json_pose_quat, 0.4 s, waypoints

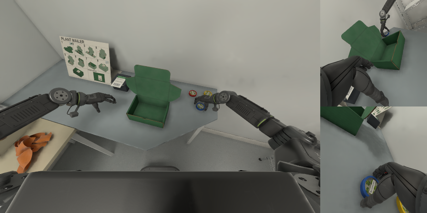R 544 -281 17, 0 0 -100, 71 70 0, 71, tips 13 -2 105, 17 81 106, 3 81 105, -11 81 103, -23 80 90. L 458 300 140, 10 -15 -98, -54 82 -18, 81, tips 12 10 103, 18 -89 104, 3 -90 105, -11 -90 102, -23 -88 86. Base. Head 0 56. Camera 124 0 637, 56 0 -83, 0 -100 0
{"right": {"position": [0.544, -0.281, 0.017], "rotation": [0.001, -0.387, -0.922, -0.001], "gripper": 0.071, "thumb": [0.013, -0.002, 0.105], "index": [0.017, 0.081, 0.106], "middle": [0.003, 0.081, 0.105], "ring": [-0.011, 0.081, 0.103], "little": [-0.023, 0.080, 0.090]}, "left": {"position": [0.458, 0.300, 0.140], "rotation": [0.028, -0.286, 0.954, -0.086], "gripper": 0.081, "thumb": [0.012, 0.010, 0.103], "index": [0.018, -0.089, 0.104], "middle": [0.003, -0.090, 0.105], "ring": [-0.011, -0.090, 0.102], "little": [-0.023, -0.088, 0.086]}, "base": [0.000, 0.000, 0.000], "head": [0.001, 0.977]}

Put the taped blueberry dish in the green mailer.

{"right": {"position": [0.544, -0.281, 0.013], "rotation": [0.000, -0.387, -0.922, 0.000], "gripper": 0.064, "thumb": [0.013, 0.002, 0.105], "index": [0.017, 0.077, 0.106], "middle": [0.003, 0.077, 0.105], "ring": [-0.011, 0.077, 0.103], "little": [-0.023, 0.075, 0.092]}, "left": {"gripper": 0.080, "thumb": [0.013, 0.010, 0.103], "middle": [0.003, -0.089, 0.105], "ring": [-0.010, -0.090, 0.102], "little": [-0.023, -0.087, 0.086]}}
